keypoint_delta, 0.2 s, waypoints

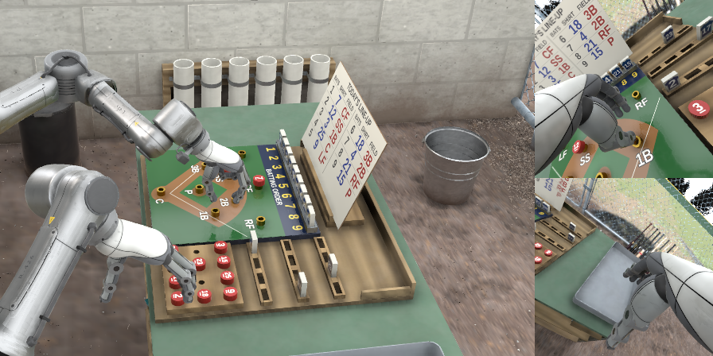R -147 849 903, 0 100 0, 98 0 18, 104, tips 9 -10 133, 25 112 135, 7 113 135, -11 113 131. L -45 1098 1491, 0 100 0, -98 0 -18, 35, tips 14 -25 134, 26 -76 135, 7 -76 135, -11 -44 71. Base. Camera 2039, 3 57 82, 100 -5 0

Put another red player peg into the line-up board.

R500500500t500500500 L498501446505499501496500500t500501500i500501500m500500500r500500500 B500500500
